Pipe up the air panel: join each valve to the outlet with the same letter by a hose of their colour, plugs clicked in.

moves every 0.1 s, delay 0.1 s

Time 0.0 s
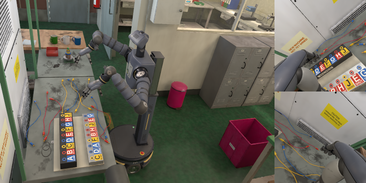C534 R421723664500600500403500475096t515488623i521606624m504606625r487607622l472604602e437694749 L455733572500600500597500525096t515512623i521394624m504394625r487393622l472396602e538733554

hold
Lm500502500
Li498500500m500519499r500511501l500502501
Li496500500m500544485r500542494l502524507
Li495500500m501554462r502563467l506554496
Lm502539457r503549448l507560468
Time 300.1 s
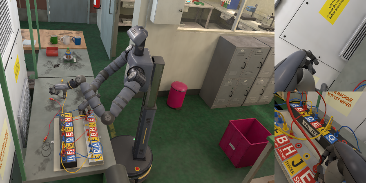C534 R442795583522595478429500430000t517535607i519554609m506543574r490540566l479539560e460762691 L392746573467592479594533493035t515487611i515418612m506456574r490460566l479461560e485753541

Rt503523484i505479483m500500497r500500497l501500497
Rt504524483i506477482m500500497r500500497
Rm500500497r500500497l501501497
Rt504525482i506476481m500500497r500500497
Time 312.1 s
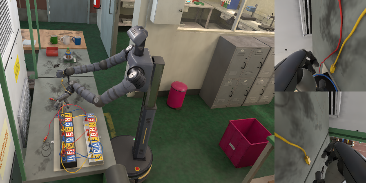C534 R359800724494564577402511483022t516521606i517573607m506543574r490540566l479539560e456755727 L392800602524564427597489523023t516479607i516427607m506456574r490460566l479461560e465759592

R500517500 L500517498500501500500
R500522500i501495500 L501522499t501496500i501505500
R500520500i501495500 L501520499500501500500t500498500i500505500
R500515500t500501500i500495500 L500515500i500505500e500500501
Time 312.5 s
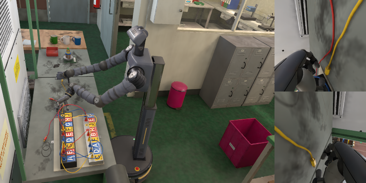C534 R359806724494564577402511483016t517525606i517568607m506543574r490540566l479539560e457756725 L392806602524564427597489522016t517475606i517432607m506456574r490460566l479461560e466760593

R501511500t500502500i500496500 L500511500t500498500i500505500e497497500
R500507499t500503500i500496500 L500507500t501497500i501505500e497497499
R500504499t501504500i501496500 Lt501496500i501505500e498498498
Rt501504500i501496500 L501504500t500496500
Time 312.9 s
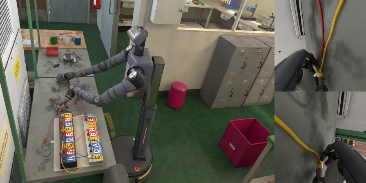C534 R359810724493564577402510483010t517528606i518563607m506543574r490540566l479539560e456757723 L392810602523564427597490522011t517472606i518437608m506456574r490460566l479461560e466759593

Rt500504500i500495500 Lt500496500i501505500
R502504500500500503500t500503500 L502504500499500503500t500497500i501505500
R503504501499500509500t500503500i501495500 L504504500498500509500t500497500
R505504502498500514500t500501500i501495500e515509515 L506504500498500513500t500501500i500501500
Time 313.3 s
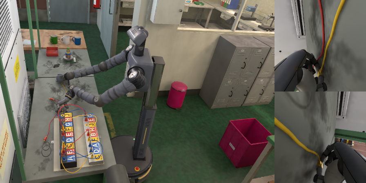C534 R358810723492564576402507483004t517532606i518560608m506543574r490540566l479539560e457757723 L391810602521564426597493522004t518468607i518441608m506456574r490460566l479461560e466759593

R506503502498500515500t501507497i502492496m500500499r500500499l500500499 L507503500497500515500t501492496i501509495m500500498r500500499l500500499
R505501502498500512500t502516491i503485489m500500497r500500497l500500497 L506501500497500511500t502484491i503517489m500500497r500500497l500500497
R503498501t504522486i505479484l501500497 L503497500499500505500t504478487i505522484m500500497
R501496500i504479484m500500497r500500497 L500496499m500500497r500500497l501500497
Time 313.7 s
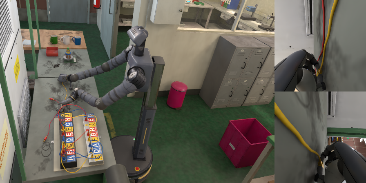C534 R360810724479564574402487483001t517534606i519558608m506543573r490540565l479539558e463761729 L393810602509564423597513522002t517466606i518442608m506456572r490460565l479461558e469763590

R500497500t504522486i504479485m500500497r500500497l501501498 L500497499t503480488i504520487m500500497r500500497
Rt502518489i503482489m500500497r500500497l501500498 Lt502484490i503516490m500500497r500500497l501499498
Rt501514492i503486492m500500497r500500497l500500498 Lt501489493i502512493m500500497r500500497l500500498
Rt500511494i501489494m500500497r500500497l500500498 Lm500500497r500500497l500500498
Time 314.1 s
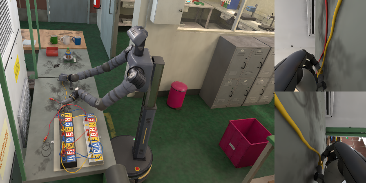C534 R360809724478564574402486483001t519534607i519558608m507543569r490540561l479540555e463761730 L393809602508564423597514522002t518466607i518442608m506456568r490460561l479460555e470763589

R501494498499500500500i502489493m500500497l500500498 L499492501502501501500m500500497l500500498
R502485494496499500500m500500497r500501497l500501498 L499478501506502502500
R503477489492498500500 L499465500510504503500t501489494m500499497r500499498l500499498e498495473
R505472484490497499500m500501498l500501499 L499457500513507503500e498494468
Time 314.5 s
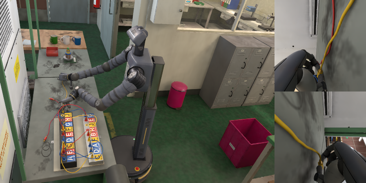C534 R360807723478566572403486483001t518534607i518558608m507543565r490540558l479540553e464761731 L393805603506567426597515521002t518466606i518442608m506456565r490460558l479460553e470763586

R506472479489497499500r499501499l500501499 L498455501514509504500t502487493i503514492r499499499l500499499e500494469
R506475476488497500500 L497457502514510504500i503513493r499498499l500499499e501495472
R506477474488496500500 L497458502514510504500t501488494e501494475
R507479473488496500500m500501500r500502499 L497458502515510504500e501493477
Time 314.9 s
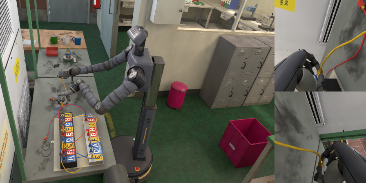C534 R363795714476577559403484481002t518534607i518558608m507544563r490542556l478541551e465760735 L391787604492580441598518511003t518466606i518443608m506455563r490459556l478459551e470760573

R508480471488496500500 L498457501515511504500r500499500
R508481470489496500500 L499455500514511504500
R507480471489496500500 L499453500515510504500
R507481471488496500500 L499452499515510504500
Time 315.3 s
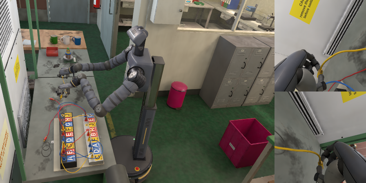C534 R367786699473587540405481477002t518534607i518558608m507545563r490543556l478541551e465760735 L390765605476591465597525498003t518466607i518443608m506455563r490457556l478458551e471756561

R507481471488496500500 L501454498515510503500
R508481471488496500500e497499497 L503458496515510502500e501490482
R508481471488495500500 L506464491516510500500
R508481471489495500500 L511471486516508497500
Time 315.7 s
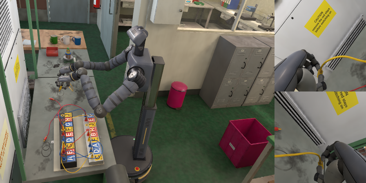C534 R371778687472593525406477476002t518534607i518558608m507545563r490543556l478541551e465760734 L390748605468594488595531491003t518466607i518443609m506455563r490457556l478458551e472753556

R507482470489495499500 L518478479515506495500
R507484469488495498500 L524482472514503494500
R508486469488495498500 L530486467512502495500
R508488469488495498500 L534490466511502496500t502485492i503515491
